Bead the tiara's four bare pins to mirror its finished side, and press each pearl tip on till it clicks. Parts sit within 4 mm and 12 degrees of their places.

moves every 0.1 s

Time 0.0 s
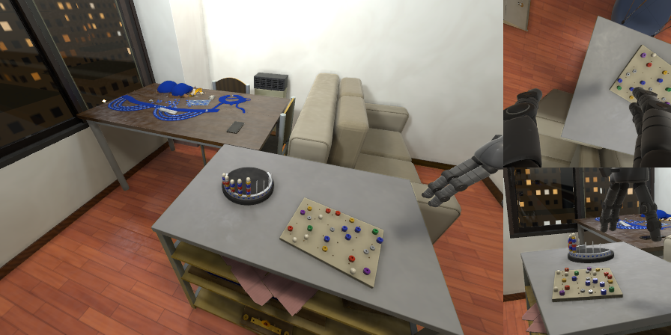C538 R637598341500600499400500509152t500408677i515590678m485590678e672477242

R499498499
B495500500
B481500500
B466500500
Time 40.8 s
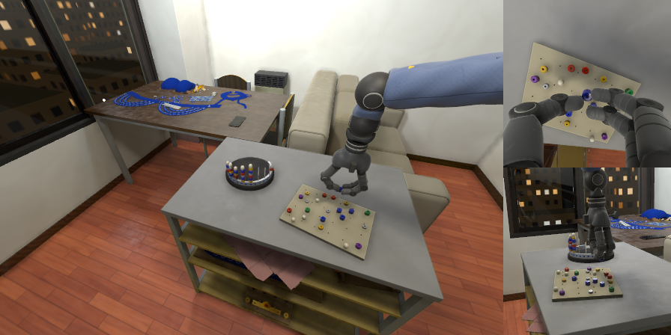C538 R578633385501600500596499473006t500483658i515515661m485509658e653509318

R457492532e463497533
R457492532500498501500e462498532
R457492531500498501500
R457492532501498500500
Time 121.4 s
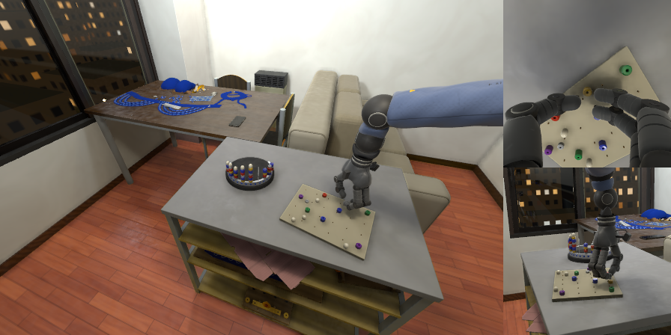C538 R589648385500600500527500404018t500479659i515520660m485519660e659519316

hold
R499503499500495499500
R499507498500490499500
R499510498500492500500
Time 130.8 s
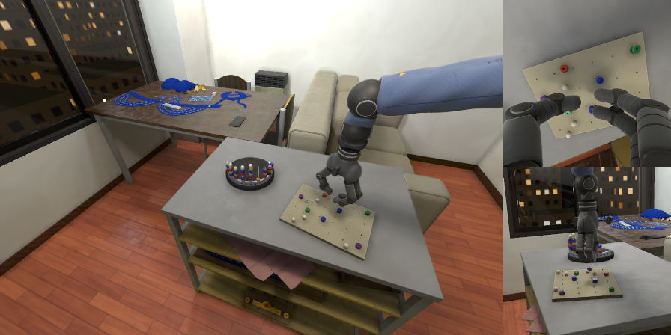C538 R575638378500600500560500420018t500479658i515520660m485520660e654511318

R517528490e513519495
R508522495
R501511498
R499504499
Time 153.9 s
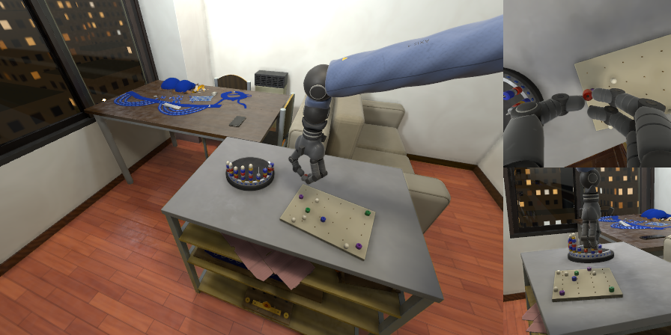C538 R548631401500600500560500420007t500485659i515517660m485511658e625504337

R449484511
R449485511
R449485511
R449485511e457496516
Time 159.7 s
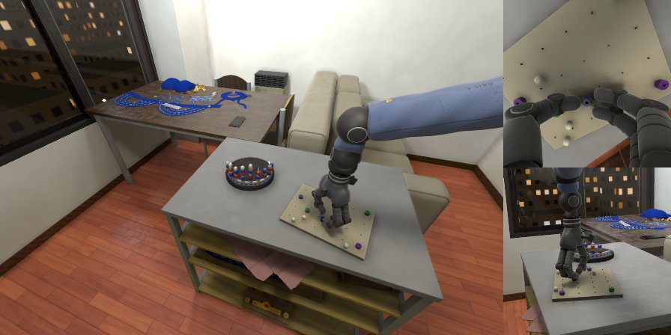C538 R565650368500600500537500407018t500479658i515520661m485519660e651517323

R499509499e499507503
R499502499500500500500e501505501
Re501503500
hold
hold
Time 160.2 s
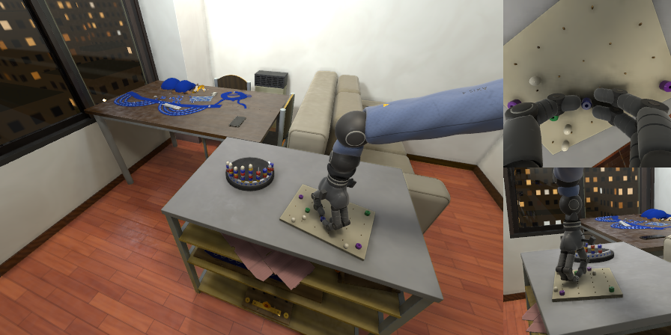C538 R565652368500600500537500407018t500479658i515520661m485519660e651518324

Rt500505500i500494499m500495500
hold
Rt500505500m500495500
Rt500504500i500496500m500496500
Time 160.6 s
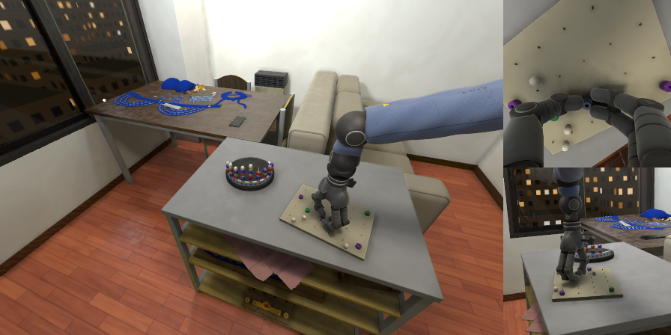C538 R565652368500600500537500407009t500484659i515514660m485515661e651518324

Rt500499500i500500501m500499500
Rt500500498i500499499m500498498
Rt500502497i500498498m500496497
Rt500504497
Ri500497499m500496499
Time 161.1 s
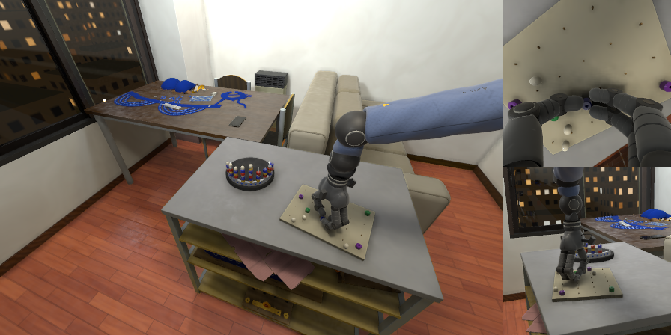C538 R565652368500600500537500407008t500483658i515512658m485515660e651518324

hold
Rt500504499m500495498
hold
Rm500494497
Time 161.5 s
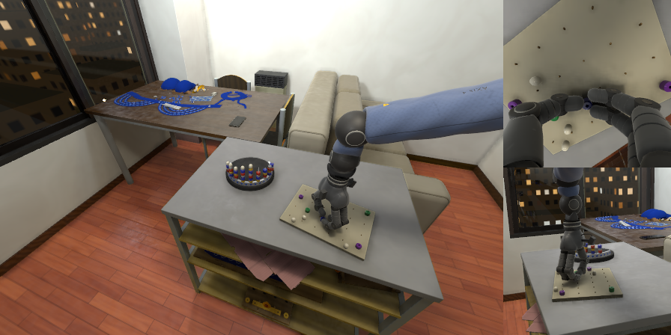C538 R565652368500600500537500407007t500484658i515510658m485515660e651518324

R499496499
R499491499
R497481501
R493470504
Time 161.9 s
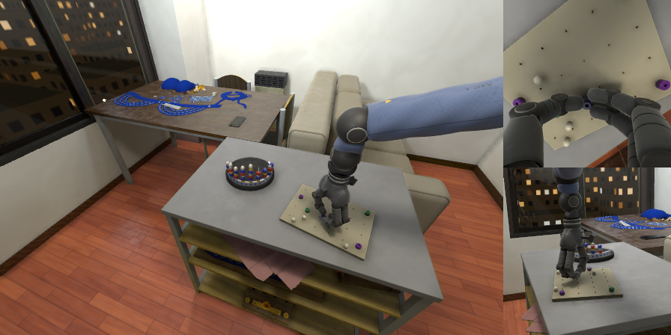C538 R565649368500600500537500407006t500484658i515510658m485515660e651516323

R484464511
R474463519e476478511
R465468526
R460475530
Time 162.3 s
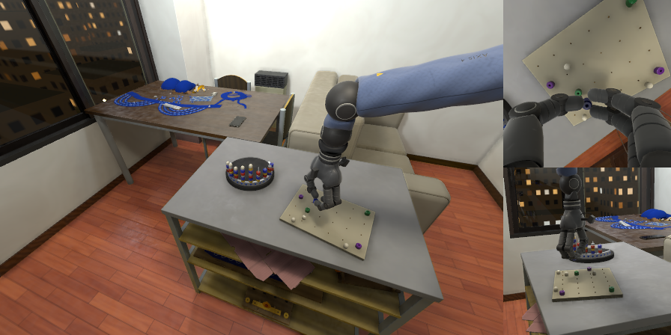C538 R556634376500600500537500407006t500484658i515510658m485515660e642507327

R458481532
R457483532e459492525
R457483532e457492524
R457483532e457493522
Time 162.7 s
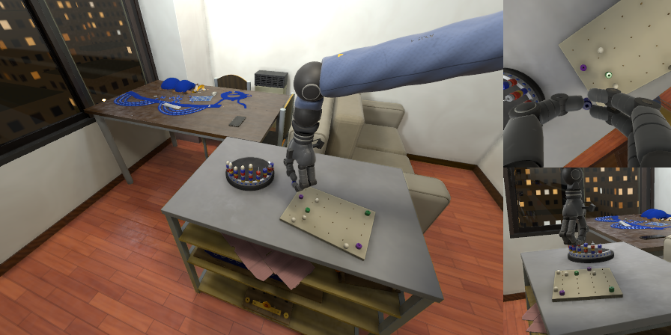C538 R538627389501600500537499407006t500484658i515510658m485515660e624503337

R458484531
R458484531
R458484532
R459486531
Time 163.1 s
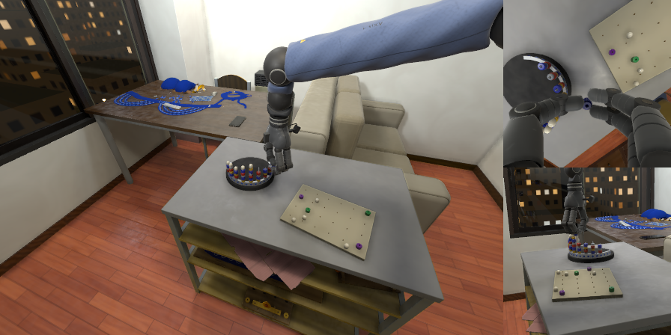C538 R521621403501600499537499407006t500484658i515510658m485515660e606501346

R465491526
R475498518e471502510
R486502510
R494501503
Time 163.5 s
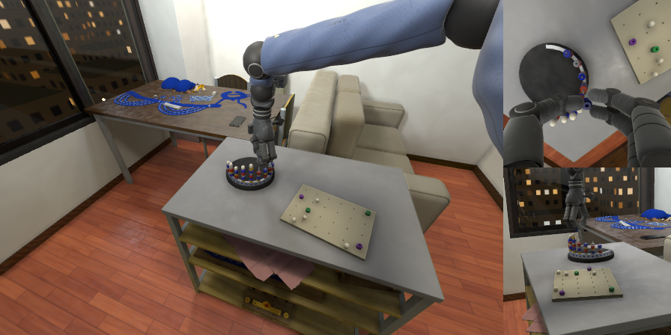C538 R510619412501600500537499407006t500484658i515510658m485515660e593501350

R498500500
R499500499
hold
hold
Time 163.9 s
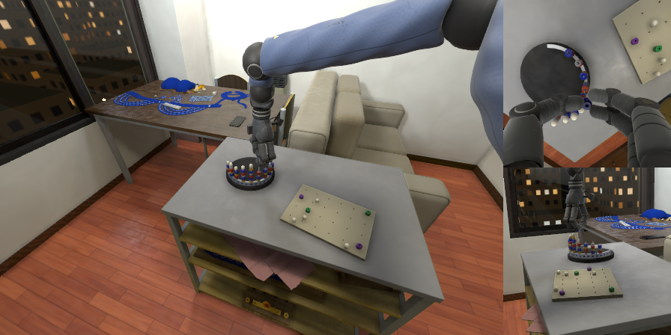C538 R510620412500600500537500407006t500484658i515510658m485515660e593501350

hold
hold
R500504501
R500509503
R500514503
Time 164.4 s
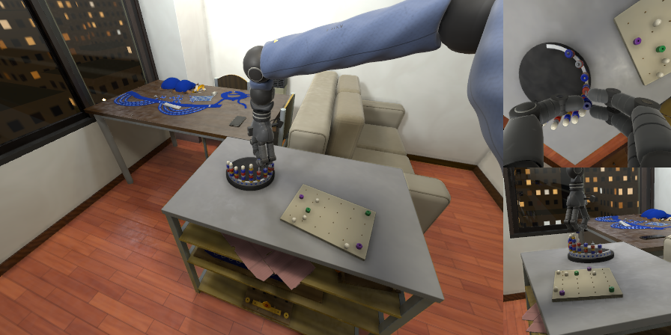C538 R510623413500600500537500407006t500484658i515510658m485515660e593503351

R500515501
R500512500
R499507499
R499506499
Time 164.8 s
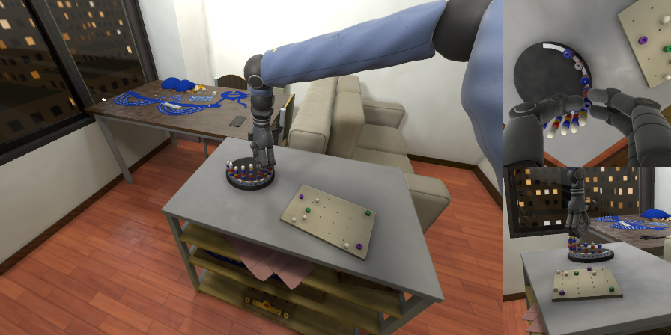C538 R510628414500600500537500407006t500484658i515510658m485515660e593506352

R499508499
R499511499
R499511499
R499507499
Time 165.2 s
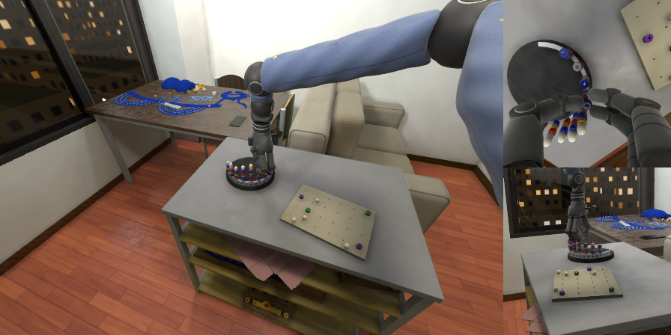C538 R510632414500600500537500407006t500484658i515510658m485515660e593509353

hold
R498499499
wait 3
Rt500502499m500496498
R499500499t500499500m500499500
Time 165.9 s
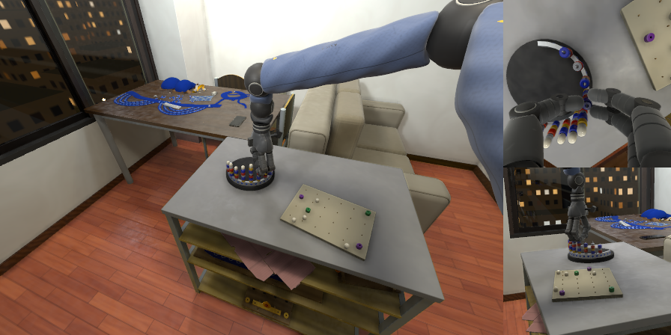C538 R510633414500600500537500407007t500484659i515510658m485515660e593509353

R499499499t500498500i500502500m500502500
R499497499t500497500i500503500m500503500
R499491499t500496500i500506500m500505500
R500484498i500507501
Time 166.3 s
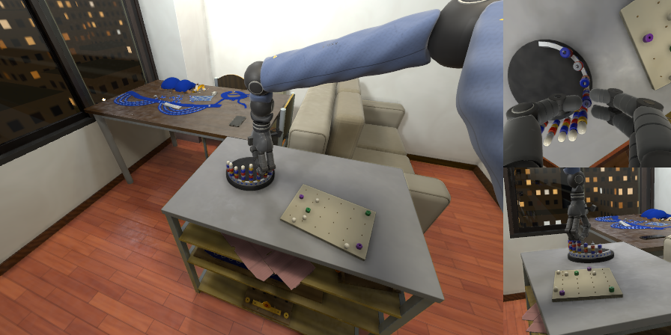C538 R510631414500600500537500407014t500480659i515514658m485519660e593509353

R502474495500497500500i500506502
R505466490500493499500i500504502e505477489
R510464482500484499500e510472485
R512467477499476499500i500502500e515473483
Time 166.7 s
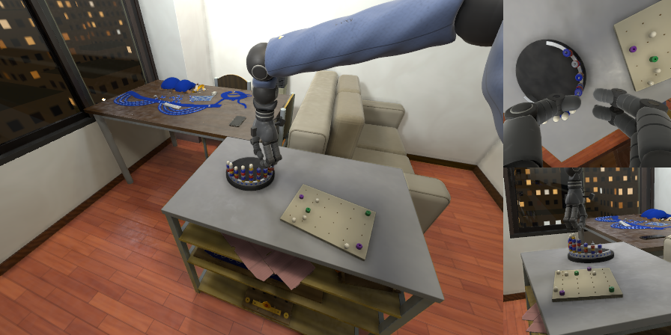C538 R513618408501600501552500415018t500479659i515519660m485520660e596500348

R512476479499478500500i500501500e515481486
R508486485499486500500e510488490
R504493492499493500500e504496496
hold
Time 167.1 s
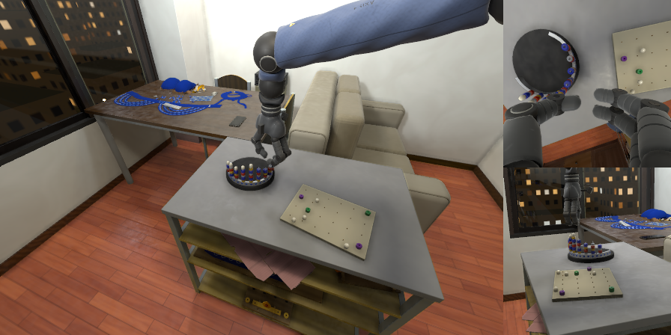C538 R516613403500600500567500426019t500479659i515519660m485520660e601493343

hold
hold
Ri500501501
Rt500492508i500509508m500508507
Rt500473518i500530518m500529518
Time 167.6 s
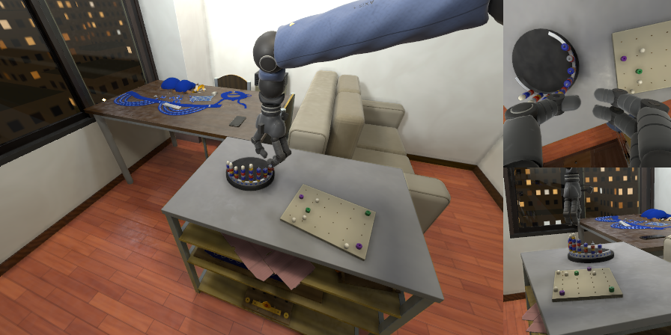C538 R516613403500600500567500426022t500477660i515521662m485521662e601493343

Rt500446520i500548519m500548519
Rt500441510i500555510m500555510
Rt500460501
Rt500479496m500520498
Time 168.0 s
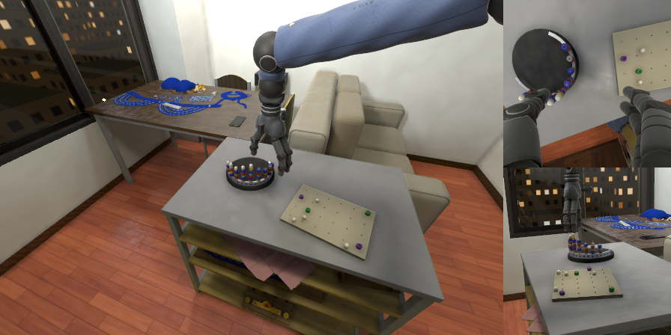C538 R516613403500600500567500426140t500416679i515579680m485579680e601493343

Rt500492498i500512498m500512498
Rt500495499
Rt500497499i500505499
R499498498t500504500i500496500m500496500
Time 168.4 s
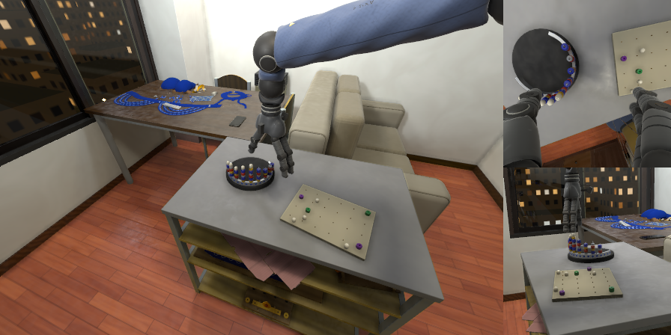C538 R516613403500600500567500426152t500408677i515591678m485590678e601493343

R501495494501498500500t500512500i500488500m500488500
R504492489501495500500t500512500m500489500
R508492485500491500500t500510499i500490499m500490499
R510495482500489499500t500508499i500490499m500490499
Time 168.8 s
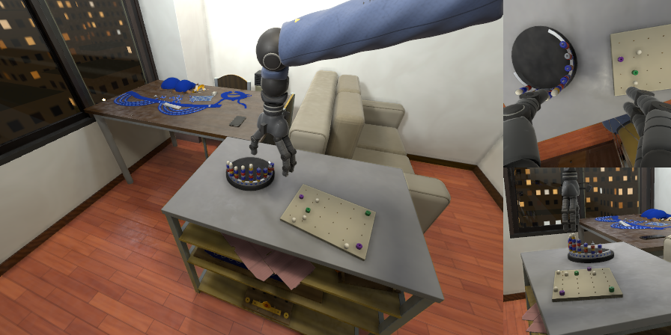C538 R518610400500600501572500431135t500421677i515578678m485578678e604491341

R511498480500488499500t500506500i500489500m500489500
R510500480499487500500t500506500i500488500m500488500
R510501480499486500500t500507500i500488500m500488500
R510503480500485500500t500507500i500488500m500488500
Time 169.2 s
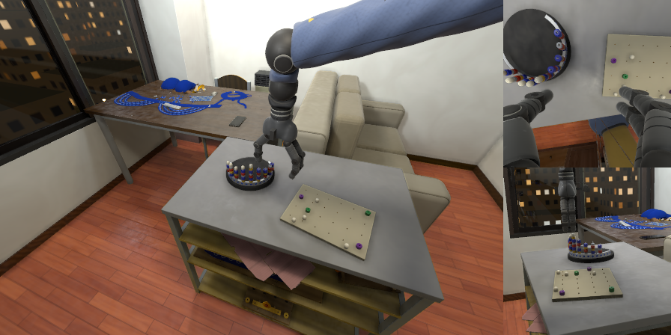C538 R523611391500600500584500446112t500429677i515564678m485563678e610489337

R510504480500484500500t500508500i500488500m500488500
R510505481499484499500t500508500i500488500m500488500e511498493
R510506481499484499500t500509500i500488500m500488500e510497493
R509506481500483500500t500509500i500488500m500488500
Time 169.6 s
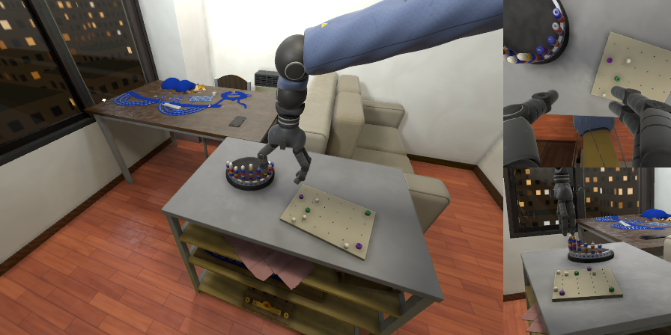C538 R528613383501600500595500468088t500439677i515549678m485549678e616487333

R509507481500482500500t500510500i500488500m500488500
R510508481500482500500t500509500i500488500m500488500
R510509482499483500500t500511500i500488500m500488500
R509509483499484499500t500512500i500488500m500488500
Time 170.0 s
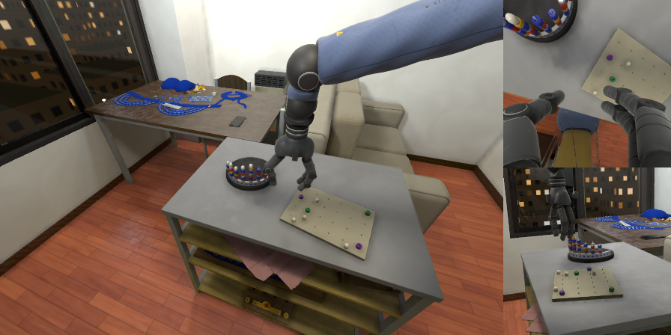C538 R532617376500600501600500493063t500450677i515535678m485535678e621488331

R508511483500484499500t500512500i500488500m500488500
R507512484500484500500t500512500i500488500m500488500e509504497
R507514486500484500500t500512500i500495500m500495500e509505498
R507516487500485500500t500513500i500495500m500495500e507507500
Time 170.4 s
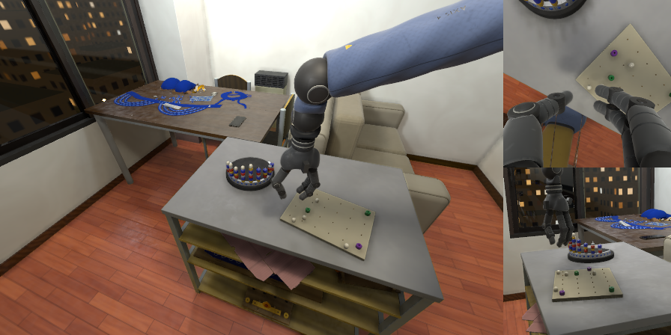C538 R536623370500600501599500517035t500465677i515522678m485522678e625489329

R506518489500486500500t500513500i500497500m500497500
R504519490500487500500t500501499
R503519492500489500500t500503499i500495499m500495499
R502520493500491500500i500499500m500499500
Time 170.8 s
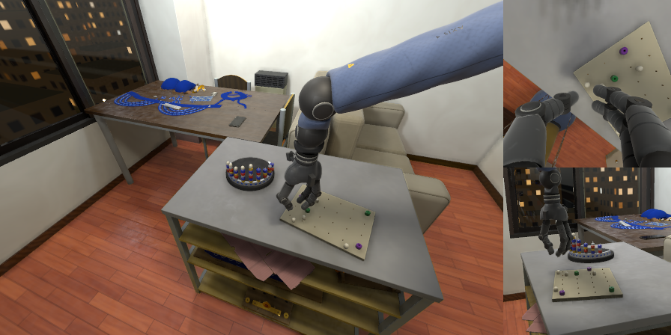C538 R538631366500600501593500536023t500473676i515519678m485519678e627493331

R501521495500494500500t500506499i500498499m500498499
R501520497500496499500t500508499i500497499m500497499
R500519498t500501500i500501500m500501500
R499517498i500501500m500501500e499512507
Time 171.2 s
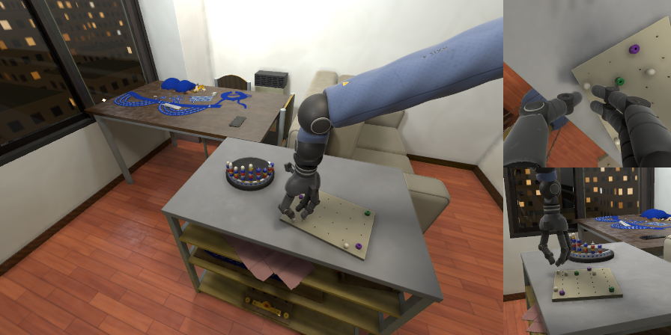C538 R539641364500600500591499542014t500480675i515517677m485516677e626498334

R499510499t500499501i500502501m500503501e501507503
R499503499t500501501e502504501
Re502502500
hold
hold
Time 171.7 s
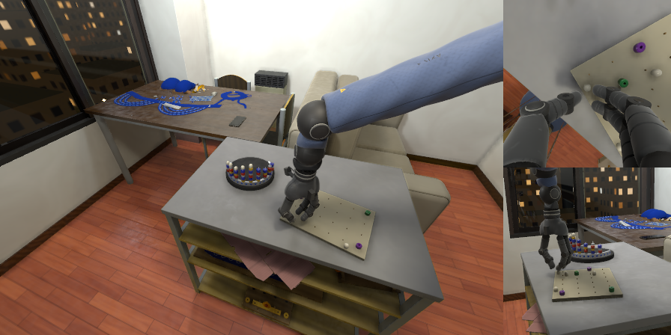C538 R539643364500600501591499542017t500480677i515519678m485519678e626500335

hold
R498503500
R498508500
R498512499
R499511499
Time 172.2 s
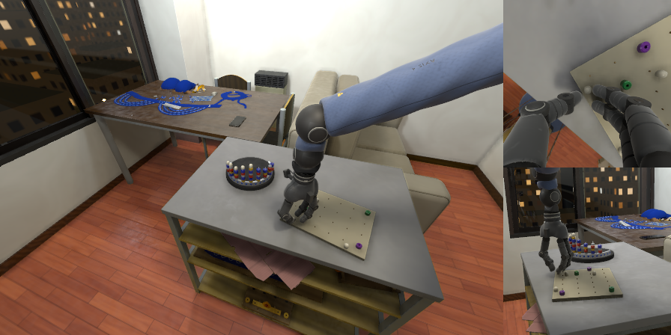C538 R538647364500600501591499542017t500480677i515519678m485519678e625502337

R499507499
hold
hold
R499499500
hold
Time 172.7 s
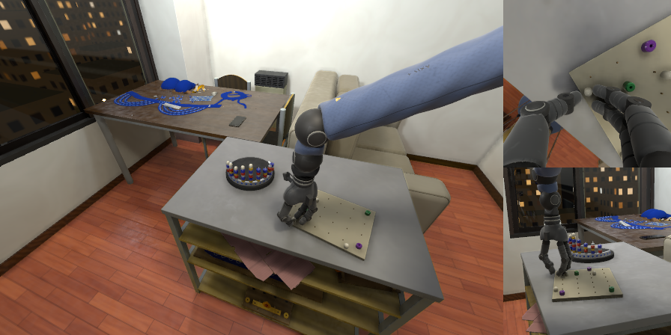C538 R538649364500600501591499542017t500480677i515519678m485519678e625503338

hold
hold
Rt500505500i500495500m500495500
hold
Rt500505500i500495500m500495500
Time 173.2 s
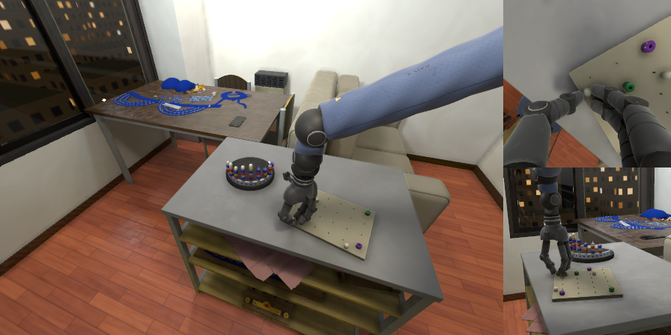C538 R538649365500600501591499542009t500484677i515515678m485516678e625503338

Rt500505500i500494500m500494500
Rt500501500i500499500
Rm500494500
Rt500499499m500494499
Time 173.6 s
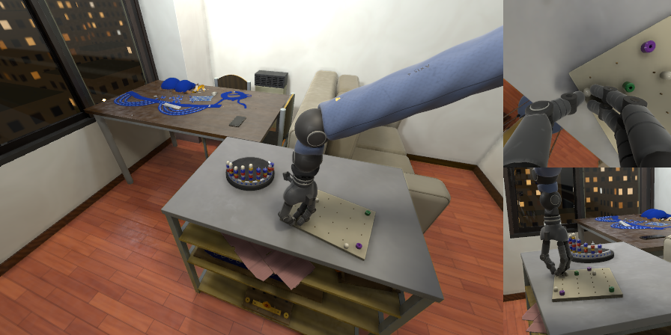C538 R538649365500600501591499542006t500484677i515514679m485511679e625503338

Rt500505499i500495499m500498499
Rt500508497i500493498m500497498
Rt500510497i500491497m500497498
hold
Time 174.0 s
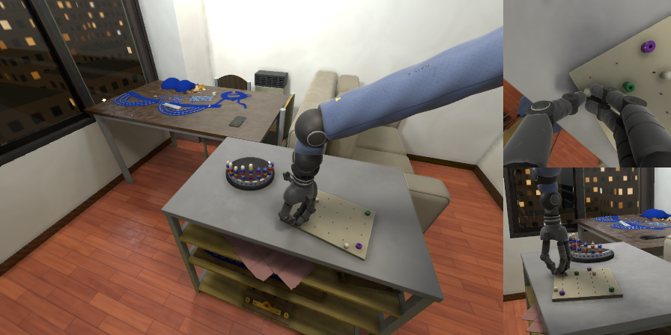C538 R538649365500600501591499542000t500488676i515514679m485506676e625503338

hold
R499495499t500506498i500490497
R499488500
R497478502500499500500
